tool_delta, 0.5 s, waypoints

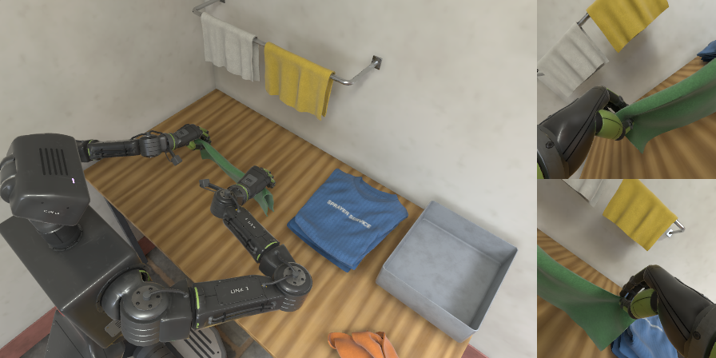R -26 923 764, 30 85 44, 50 -53 68, 0, tips 16 41 123, 21 57 125, 4 54 124, -12 52 121, -28 54 109. L -235 948 964, 37 86 35, -62 51 -59, 1, tips 18 -42 122, 21 -59 125, 4 -57 124, -12 -54 122, -27 -56 109. Base. Camera 1924, 0 76 65, 100 0 0

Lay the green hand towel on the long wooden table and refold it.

R500449549494500500500t500509497i499493497m500498499r500500500l500500500 L500548548507500499499t499490496i499509497m500500500r500500500 B500500500
